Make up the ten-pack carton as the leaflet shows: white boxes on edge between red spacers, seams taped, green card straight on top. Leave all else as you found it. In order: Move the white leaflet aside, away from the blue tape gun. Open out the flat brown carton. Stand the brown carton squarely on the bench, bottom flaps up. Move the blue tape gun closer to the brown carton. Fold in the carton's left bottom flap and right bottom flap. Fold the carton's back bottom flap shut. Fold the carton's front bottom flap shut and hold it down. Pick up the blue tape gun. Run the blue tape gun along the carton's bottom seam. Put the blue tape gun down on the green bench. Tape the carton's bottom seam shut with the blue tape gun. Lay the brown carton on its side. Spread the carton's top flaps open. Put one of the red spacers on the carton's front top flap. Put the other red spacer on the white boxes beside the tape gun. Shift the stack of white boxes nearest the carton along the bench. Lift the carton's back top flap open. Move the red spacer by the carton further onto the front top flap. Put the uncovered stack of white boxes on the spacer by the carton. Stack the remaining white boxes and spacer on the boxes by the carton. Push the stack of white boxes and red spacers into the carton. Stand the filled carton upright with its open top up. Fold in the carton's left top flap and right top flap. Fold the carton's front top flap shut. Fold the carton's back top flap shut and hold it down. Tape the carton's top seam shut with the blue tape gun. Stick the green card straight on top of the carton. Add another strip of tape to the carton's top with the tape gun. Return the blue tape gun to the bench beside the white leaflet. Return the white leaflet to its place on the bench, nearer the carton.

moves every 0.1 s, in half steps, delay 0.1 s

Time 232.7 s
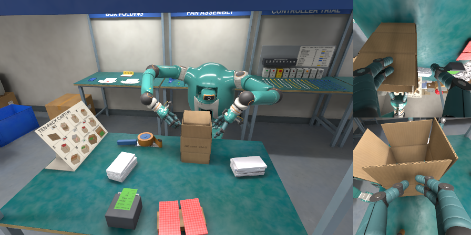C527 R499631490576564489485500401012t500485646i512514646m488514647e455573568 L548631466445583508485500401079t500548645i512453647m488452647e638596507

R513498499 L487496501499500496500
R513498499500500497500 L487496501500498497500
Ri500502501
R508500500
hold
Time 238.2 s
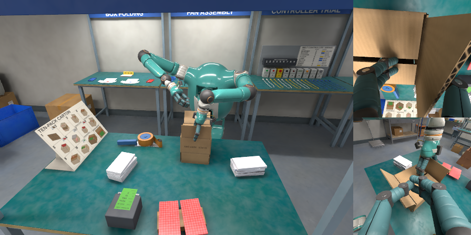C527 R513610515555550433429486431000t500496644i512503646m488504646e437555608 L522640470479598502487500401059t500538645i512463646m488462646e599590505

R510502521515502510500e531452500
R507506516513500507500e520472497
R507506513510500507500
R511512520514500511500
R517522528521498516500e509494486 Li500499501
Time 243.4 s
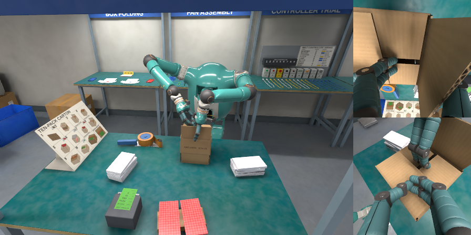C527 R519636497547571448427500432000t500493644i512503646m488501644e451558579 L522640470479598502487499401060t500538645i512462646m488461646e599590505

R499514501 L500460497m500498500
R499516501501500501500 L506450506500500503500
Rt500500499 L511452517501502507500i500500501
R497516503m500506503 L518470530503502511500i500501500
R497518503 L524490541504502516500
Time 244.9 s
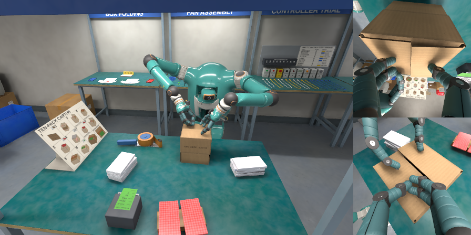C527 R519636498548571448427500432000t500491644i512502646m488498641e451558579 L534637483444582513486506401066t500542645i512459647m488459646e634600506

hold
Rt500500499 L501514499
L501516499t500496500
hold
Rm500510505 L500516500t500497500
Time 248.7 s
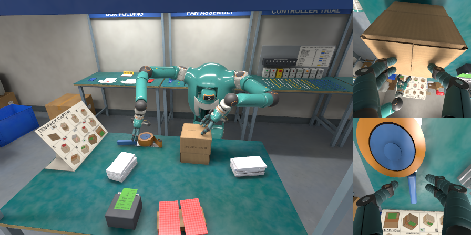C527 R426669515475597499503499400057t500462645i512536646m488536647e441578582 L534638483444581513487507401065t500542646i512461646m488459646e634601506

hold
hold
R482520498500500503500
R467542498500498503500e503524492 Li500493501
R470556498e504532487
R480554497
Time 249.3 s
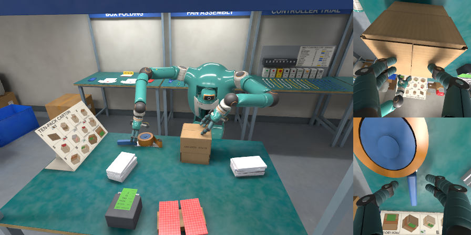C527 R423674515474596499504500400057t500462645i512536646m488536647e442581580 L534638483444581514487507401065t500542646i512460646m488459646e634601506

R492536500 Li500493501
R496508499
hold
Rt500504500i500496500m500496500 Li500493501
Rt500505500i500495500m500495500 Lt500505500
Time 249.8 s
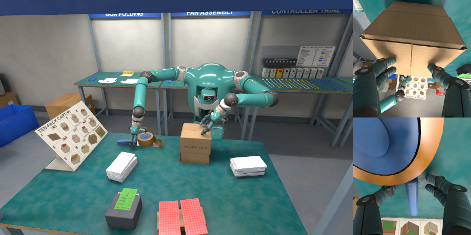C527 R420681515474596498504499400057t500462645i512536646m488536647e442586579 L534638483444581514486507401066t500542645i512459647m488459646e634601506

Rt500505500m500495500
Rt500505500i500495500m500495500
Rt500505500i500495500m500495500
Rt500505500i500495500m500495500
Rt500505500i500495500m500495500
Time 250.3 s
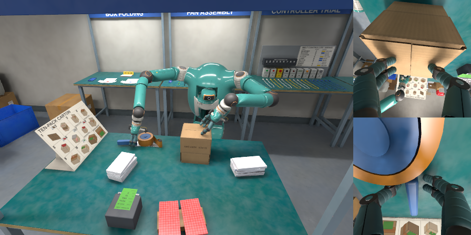C527 R420681515474596498504499400043t500469645i512529647m488530647e442586579 L534638483444581514486507401067t500542645i512459647m488459646e634601506

Rt500505500i500495500m500495500
Rt500505500i500495500m500495500
Rt500505500i500495500m500495500
Rt500505500i500495500m500495500
Rt500505500i500495500m500495500
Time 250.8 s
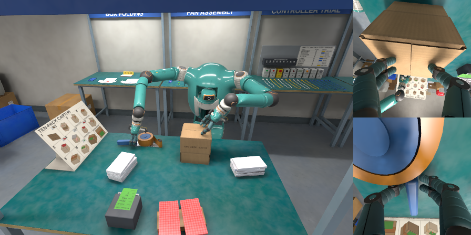C527 R420681515474596498504499400029t500477645i512522647m488523647e442586579 L534638483444581514486507401067t500542645i512459647m488459646e634601506

Rt500505500i500495500m500495500
Rt500504500i500495500m500495500 Li500494500
Rt500499500i500499500m500494500
Rt500505498i500496498m500496498
Rt500514494i500489496m500490496 L500518500
Rt500523489i500483493m500484492 Lt500504501
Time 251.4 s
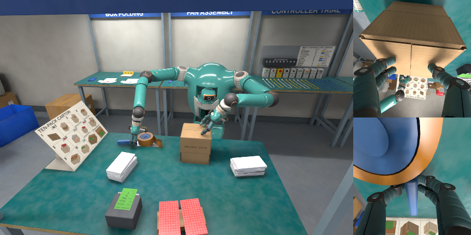C527 R420681515474596498504499400018t500481645i512517646m488517647e442586579 L534638483444581514487507401067t500542645i512459646m488459646e634601506

Rt500524489i500482493m500482493
Rm500482493
L500520497
Li500496501
Li500497501
hold
Li500498501
hold
Li500499501
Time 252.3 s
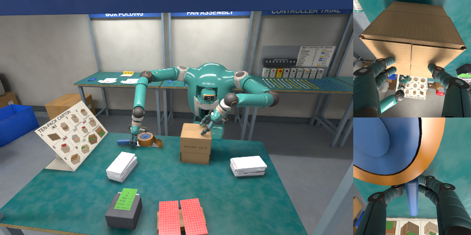C527 R420681515474596498504499400016t500483645i512516646m488516646e442586579 L534638483444581513487507401068t500542646i512457647m488459646e634601506

hold
Li500499501
Lt500502500i500499500m500501500
Lt500497500i500502500m500503500
R500488497491496508500
R503468497476486521500 Lt500497500i500503500
R507452499464478529500 Lt500497500i500504500
R510448501462476532500 Lt500498500
R514450503462476532500 Lt500499500m500499500
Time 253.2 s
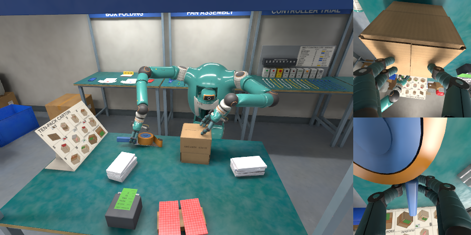C527 R421675514462590480514484402016t500483645i512516646m488516646e439577585 L534638483443581513487507401066t500541645i512456646m488461646e634601506

R516452504464476532500e470500558 Li500503500
R517448506463476534500e466516565
R517448509462476532500e474518554
R520452511462474532500e481516544
R521456513460474534500 Lm500499500
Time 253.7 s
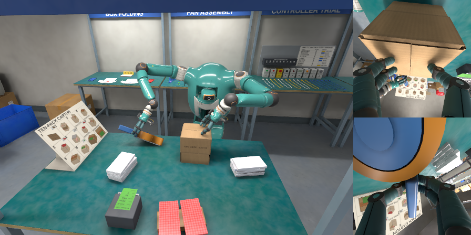C527 R425660515447561441543460419016t500483645i512517646m488516646e432576601 L534638483444581513487507401066t500541645i512456646m488461646e634601506

R523456517460476534500 Lt500500501
R523454520463476534500
R524452521463474534500
R527450524462474532500
R527448527462476532500e491530531
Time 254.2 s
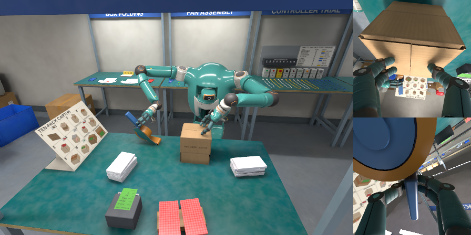C527 R431646520451516414573453449016t500483645i512516646m488516646e428583611 L534638483443581513487506401066t500541646i512456646m488460646e634601506

R525450528460476534500e491526528
R524460513465480518500e499524504
R526474483472486494500
R530490454479490470500
R532500432486492452500
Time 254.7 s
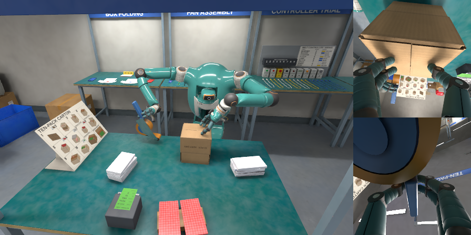C527 R439634524467478408587455480016t500483645i512516646m488516646e426589614 L534638483443582513487506401067t500542646i512456646m488460646e634601506

R530504422489494443500e514516444
R530504422489496441500e517514444
R532504421490496439500e519516448
R529504421490496439500e519516453
R523504441490496453500e516512462
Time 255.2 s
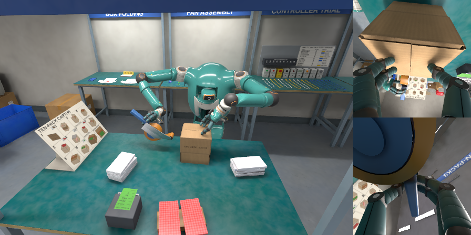C527 R447635504463485408554416492016t500482645i512515646m488516646e430595599 L534638483443582513487506401067t500542646i512456646m488460646e634601506

R510500473494498477500e507504484
R501500496500498494500
hold
hold
R500500497
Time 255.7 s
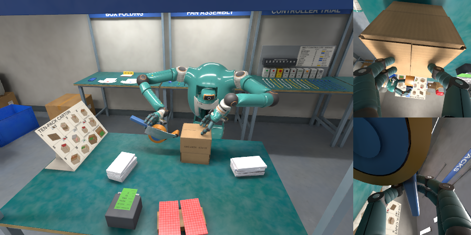C527 R450636497462489408535407496016t500482645i512515646m488516646e432596595 L534638483443582513487506401067t500542646i512457646m488460646e634601506

R503500497
R517502497501500501500
R530506496503498500500
R528506492501498496500
R520502489499498490500
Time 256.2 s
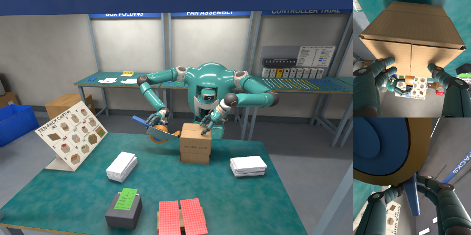C527 R454637496463490408536407495016t500482645i512515646m488516646e434598592 L534638483443581513487506401067t500542646i512457646m488460646e634601506

R511500492
R507500496500498494500i500487495m500483493
hold
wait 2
R506496497
R506488497500500494500
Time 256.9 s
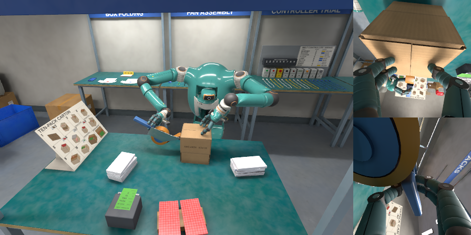C527 R455637495463491408533406496016t500481646i512513645m488516646e434598592 L534638483444582513487506401067t500542646i512457646m488460646e634601506

R506478497499500493500
R504474496497498491500
R501474496499498490500
R503474497t500525488i500489496
R504474496499500493500
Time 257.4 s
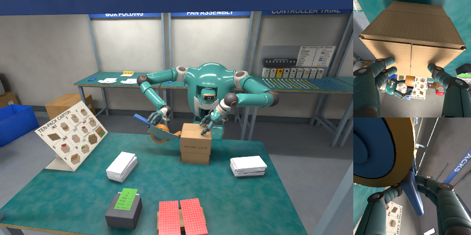C527 R455632495463492408530405496016t500481646i512512645m488516646e433596593 L534638483443582513487506401067t500542646i512457646m488460646e634601506

R504482496499500493500
hold
R504498499
hold
R504498499
R504492499499498490500
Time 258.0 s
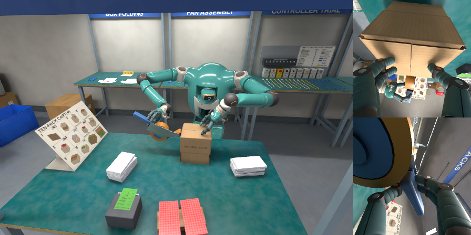C527 R455629495462492408528404496016t500481646i512512645m488517646e433594594 L534638483444582513487506401067t500542646i512457646m488460646e634601506

R504488499497498486500
R504490499
Rt500526487i500491497
hold
hold
R510484501501498504500
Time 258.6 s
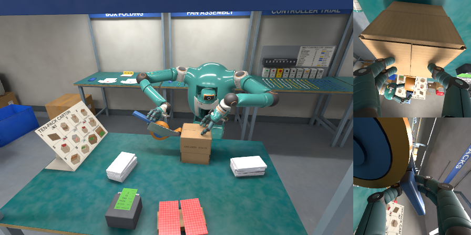C527 R455627495462493408524403497017t500481646i512512645m488517646e432593595 L534638483444582513487506401067t500542646i512457646m488460646e634601506

R514468503503500514500
R514460503503500520500
R517460503503498520500
R523452503504498530500e504468496
R531442503505500540500e507462490
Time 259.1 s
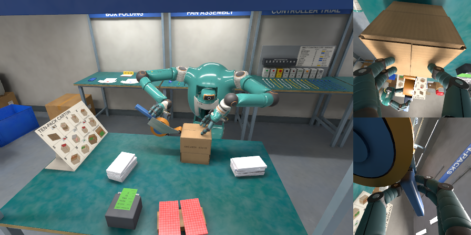C527 R458619496464489407542409494017t500481646i512513646m488517646e432590595 L534638483443582513487506401067t500542646i512457646m488460646e634601506

R537436500507500544500e509462492
R538436499508500545500t500526487i500488495e510462493
R547438496507500547500e514460483
R558444493507500547500e520462475 Lt500499499
R564446490507500547500e524462470
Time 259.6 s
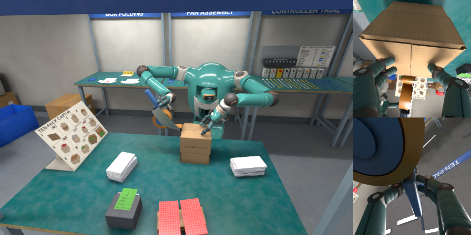C527 R470602497471480406576436489016t500482645i512514646m488517646e435579592 L534638483443581513487506401067t500542646i512457646m488460646e634601506

R564444488507500547500e527458470 Lt500499500
R568462489508500545500e528468466
R569462488505500545500e534468463
R564476488505500540500e537470463
R557484489505500534500t500523489i500485494m500480492e536472468
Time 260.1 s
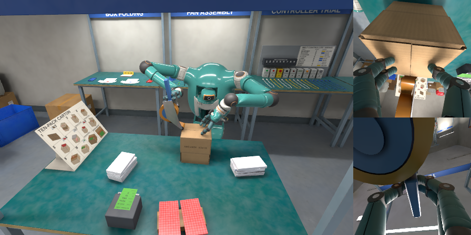C527 R489589494480475405596476486016t500483644i512516646m488517647e443569583 L534638483444582513487507401067t500542645i512457646m488460646e634601506

R550492490505500528500e531480472
R545492492504500524500e527482476
R527496493501500516500
hold
R499498499
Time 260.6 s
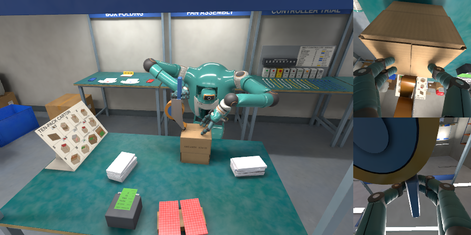C527 R500588492485474404599497486016t500484644i512516647m488517647e451564576 L534638483443581513487507401067t500542645i512457646m488460646e634601506

hold
R499502499
R496512496501500496500
R493520493500500492500
R494518494
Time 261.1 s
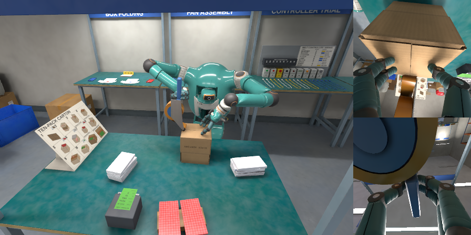C527 R499589492485475404599495486016t500484644i512516647m488517647e451565576 L534638483443581513487507401067t500542645i512457646m488460646e634601506

R497512497
R500512500
Ri500483493
R500508497
R503508497
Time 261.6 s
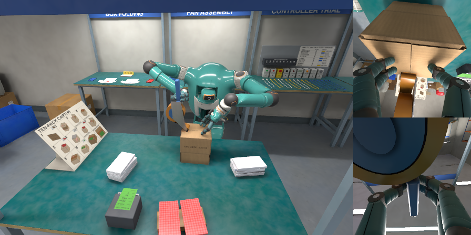C527 R499591492484474405599493486016t500484644i512517647m488517647e450568575 L534638483443581513487507401067t500542645i512457646m488460646e634601506

R517508494
R533506493
R541506493
R541506493
R542506492
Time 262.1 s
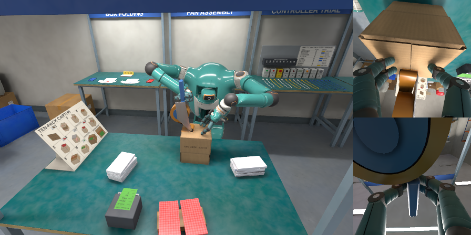C527 R506592491484474405599492486016t500484644i512517647m488517647e454569571 L534638483443581513487507401067t500542645i512457646m488460646e634601506

R540506492
R523506494
R509504497t500521490i500481492
hold
hold
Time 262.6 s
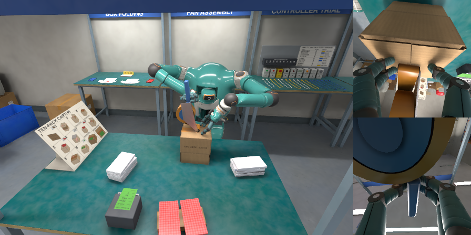C527 R512592490484475405599492486016t500484644i512517647m488516647e459571566 L534638483444581513487507401067t500542645i512457646m488460646e634601506

L504486476499500496500
R499504499 L510454451494498494500t500501500i500501500m500498500
R499504499 L520434427483496494500t500504500i500498500m500496500
L534440415475496491500t500506500i500496500m500494500
R500504500 L540444410473494490500
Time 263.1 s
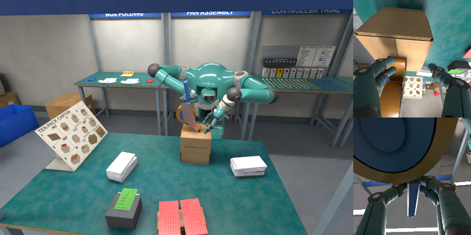C527 R512592490484475405599492486016t500484644i512518647m488516647e459571566 L538628471447585505489498401069t500543645i512457646m488458646e632595505

R501506499 L539446408473494490500i500497500
L537446407472494489500
R500506500 L537448410470494490500
L537446410472494491500
R500506500 L536452417475494491500
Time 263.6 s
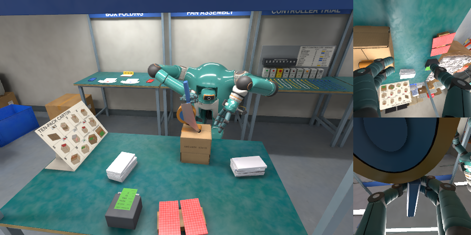C527 R512593490484475405599492486016t500484644i512518647m488516647e459571565 L549613445456587479492473404076t500547646i512454646m488454646e629584505

L522470448483496494500
Ri500479492m500482492 L507492482
R501504499
hold
R501504499
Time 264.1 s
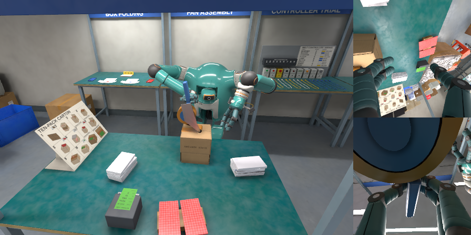C527 R512593490484475405599492486016t500484644i512518647m488516647e459572565 L553607436460586470493465407076t500547646i512454646m488454646e626580505

R500504500
Rt500520491i500478491
R500504500
L500502500
R501504499
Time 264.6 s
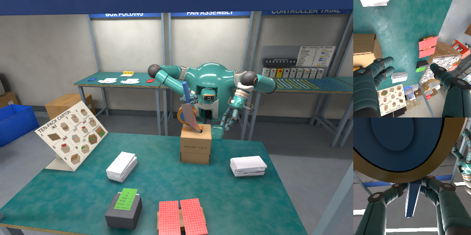C527 R512594490484475405599492486016t500484644i512519647m488516646e459572565 L553608436460586470493464407076t500547646i512454646m488454646e626580505

R501504499
hold
R508502500501500507500
R523500497503500514500
R531498495504500521500i500477489
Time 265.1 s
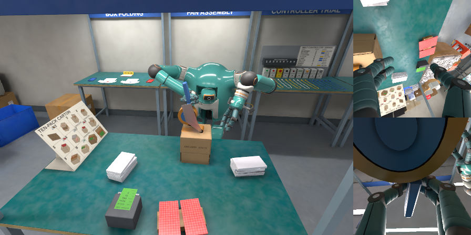C527 R513594490485475404599494486016t500484644i512519647m488515646e460572565 L553608436460586470493464407076t500547646i512454646m488454646e626580505

R531500495504500524500
R533504496504500524500
R533506496504500524500 L499502499
R531506495504500518500
R531510495503500511500
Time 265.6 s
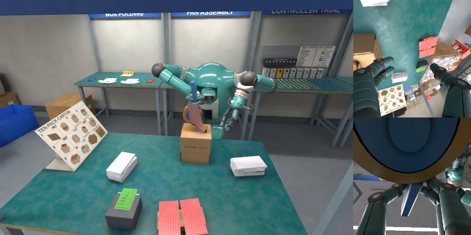C527 R522593488489474404598512485017t500484644i512520648m488515646e466570561 L553608436460586470493464407076t500547646i512454646m488454646e626580505

R531512495
R531512495i500474489m500485493
R531510495
R531510495
R523510494
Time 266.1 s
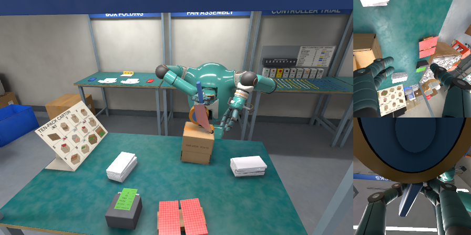C527 R531594487489474404598513486017t500483644i512521648m488514646e473571557 L553608436460586470493465407076t500547646i512454646m488454646e626580505

R511508497503500506500
hold
Rt500520491i500473487
hold
R510504496503500511500
R530500493506502523500
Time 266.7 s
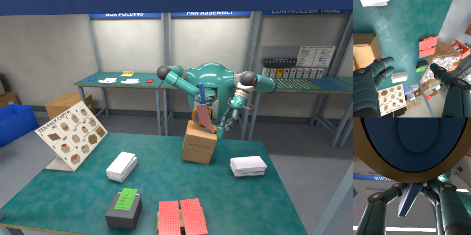C527 R533594487490474404598513486017t500483644i512521648m488514646e475572556 L553608436460586470493464407076t500547646i512454646m488454646e626580505

R545500492505502531500e548476489
R550500490504502533500
R550500490505502531500
R550500490505502531500t500520492i500474489m500486494
R550502490504502533500i500472488
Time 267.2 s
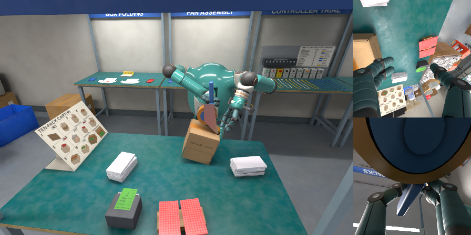C527 R545593485494475404593532485018t500483644i512522648m488514646e486568553 L553608436460586470493465407076t500547646i512454646m488454646e626580505

R547504490505502531500i500471487e548478497
R547504490505502528500
R548510492504500524500
R548514492506500520500
R547514490506502520500
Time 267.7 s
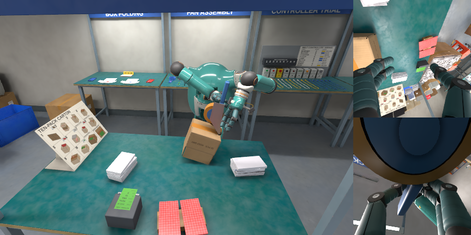C527 R559593482498476403584552485018t500483645i512521648m488514646e499566552 L553608436460586470493464407076t500547646i512454646m488454646e626580505

R547514490504502518500
R548514492504500518500e547502499
R552524490505500528500e555500502
R562540489508502542500e566502505
R569556488511502554500t500521491i500473487m500487494 L486510523504500496500t500499500i500501500m500501500
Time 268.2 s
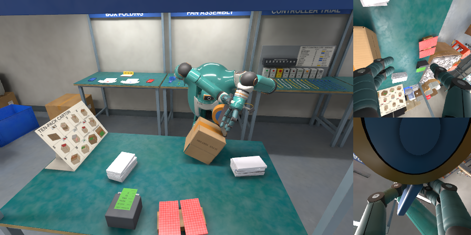C527 R573596480501478402575565487018t500483645i512522648m488514646e512567551 L553608436460586470493465407076t500547646i512454646m488454646e626580505

R568566486511502559500i500473488m500488495 L459530563513502487500t500496500i500503500m500503500
R561566488511502559500 L439540592516502482500t500497500i500504500m500504500
R561556490510502558500i500471487m500486494 L433540603517502480500i500502500m500502500
R554564492510502555500 L436542603518502482500t500497500i500503500m500503500
R547570493510500552500e561530516 L436544603518502482500t500499500i500501500m500501500
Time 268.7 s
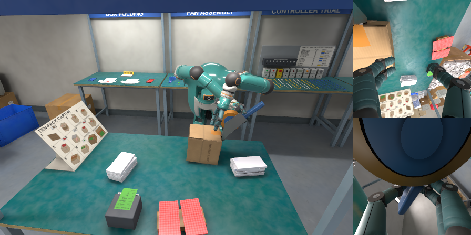C527 R591613476507489401535593492018t500483645i512522647m488515646e531573553 L542615454470593480489476404071t500544646i512457646m488457646e620581504

R538574493508500551500e545544512 L436546600518502482500t500497500i500503500m500503500
R535574493508500551500e525566503 L434544601518502482500m500502500
R525558494507500538500e511558500 L443540587516502485500t500496500i500503500m500503500
R511528500504500518500e504528499 L460544562513502487500t500501500i500500501m500500501
L477544537507500493500t500501500m500499500
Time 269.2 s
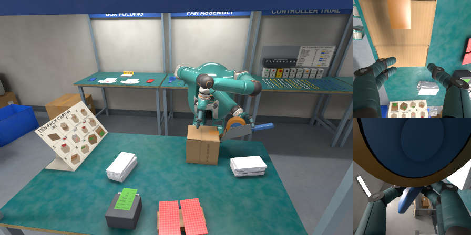C527 R602633474509500400492600499018t500483645i512522647m488515646e542588555 L524627482485599496484494401065t500541646i512459646m488459646e603584505

L490544515i500499500m500499500
L499534504
R500500500501500504500 L500516500
hold
hold
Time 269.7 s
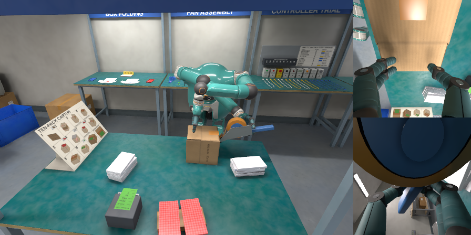C527 R603633475509501400489599500018t500483645i512522647m488515646e542588555 L521637487489599500484498401066t500542646i512459647m488459647e600588505

hold
R500498500
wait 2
L501498501
hold
L500500500
hold
Ri500470486m500487495
L500506500
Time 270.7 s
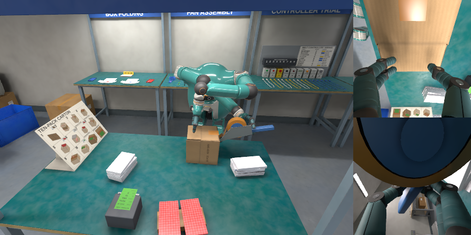C527 R603633475509501400489599500018t500483645i512522647m488515646e542588555 L522636487488599500484498401066t500542646i512459646m488459647e600588505

L500512500
L500514500
L500512500
hold
hold
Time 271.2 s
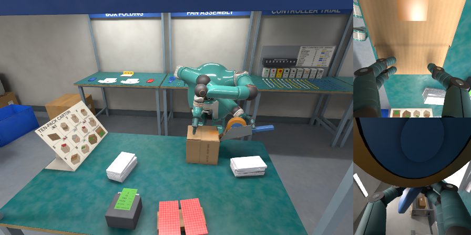C527 R602633474509501400489599500018t500483645i512522647m488515646e542588555 L522639486488599500484498401066t500542646i512459646m488459647e600590504

hold
R491484503500500492500
R486468506499498482500 L501494499t500504500i500496500m500496500
R483462506497498477500 L510464485501500504500t500506500i500495500m500495500
R484462507497498477500 L523430469503500511500
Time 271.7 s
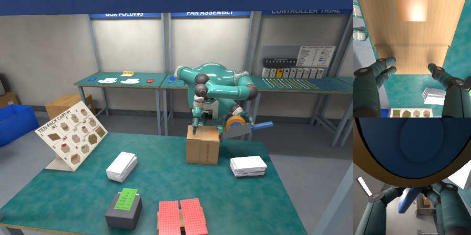C527 R600629475510499401499600499018t500483645i512522647m488515646e539586554 L522638486488599500484498401069t500543646i512457646m488457647e601589504

R486462506497498477500 L547416459503500520500
R486464506497500477500 L567420454504500527500
R486464506497498477500 L577424447507500530500
R486464506497498477500 L578430442507500533500
R484462504497498477500 L577438435507498533500
